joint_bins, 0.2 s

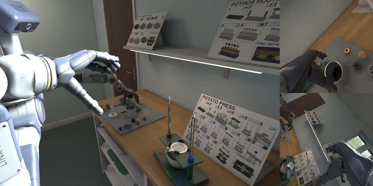R joints 81 70 -5 102 118 -102 -34, 321 -359 539, 67 23 -71, 36 73 58, 96, tips 15 -12 123, 21 106 124, 4 106 125, -13 107 122, -28 104 102. L joints 76 73 -94 80 67 -47 12, 542 434 122, 0 -1 -100, -100 -5 0, 96, tips 15 10 124, 24 -104 125, 6 -104 125, -10 -40 66, -21 -39 59. Torso joints 707. Base. Camera 300 -756 675, 24 90 -37, 96 -28 -6

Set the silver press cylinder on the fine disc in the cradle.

128 128 128 128 128 128 128 255 128 128 128 128 128 128 128 128 128 128 128 128 128 128 128 127 126 122 127 123 133 131 255 128 128 128 128 128 128 128 128 128 128 128 128 128 128 128 128 128 128 128
